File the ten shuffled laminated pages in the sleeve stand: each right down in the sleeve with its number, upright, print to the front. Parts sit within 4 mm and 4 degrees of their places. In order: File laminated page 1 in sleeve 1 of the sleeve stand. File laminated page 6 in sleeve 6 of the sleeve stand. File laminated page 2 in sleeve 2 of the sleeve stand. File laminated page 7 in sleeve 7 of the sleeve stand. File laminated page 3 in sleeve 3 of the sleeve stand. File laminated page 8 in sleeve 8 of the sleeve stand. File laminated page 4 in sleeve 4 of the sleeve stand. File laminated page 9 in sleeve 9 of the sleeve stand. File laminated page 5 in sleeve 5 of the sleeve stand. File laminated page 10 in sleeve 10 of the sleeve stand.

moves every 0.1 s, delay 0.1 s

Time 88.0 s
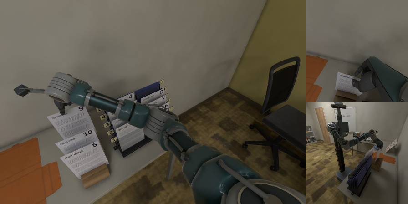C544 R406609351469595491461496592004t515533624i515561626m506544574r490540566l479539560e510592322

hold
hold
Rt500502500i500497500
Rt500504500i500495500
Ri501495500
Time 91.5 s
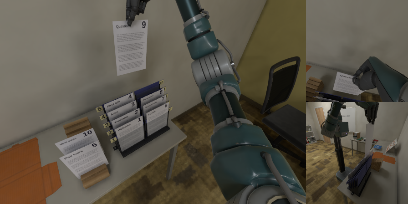C544 R482535395465593488456495590000t515540624i517550625m506545563r490543556l478542551e543550336

R535537501
R528540500
R520535499499499500500
R512528498e520516491
R505519497
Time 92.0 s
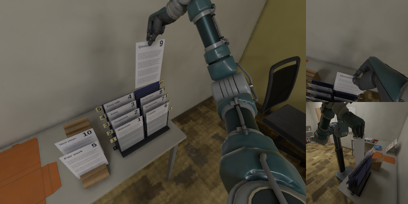C544 R498554397464592486455496589000t515540624i517550625m506545563r490543556l478542551e560565332

R501511498
R499504498
hold
R500499498
hold
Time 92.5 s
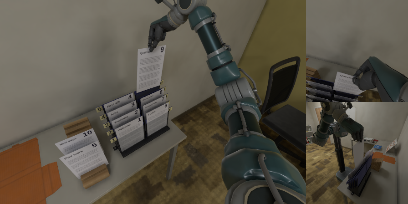C544 R499559396464592486455496589000t515540624i517550625m506545563r490543556l478542551e564569330

R500501498
R499509498500501499500
R499517499500502497500
R499521499
R499518498
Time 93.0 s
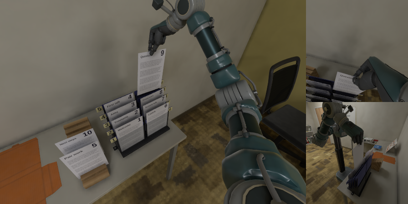C544 R499565397466593486456497590000t515540624i517550625m506545563r490543556l478542551e565570329

R500513498503500503500
R500508498507500505500
R501508498506500504500
R502510499503500502500
R504513503
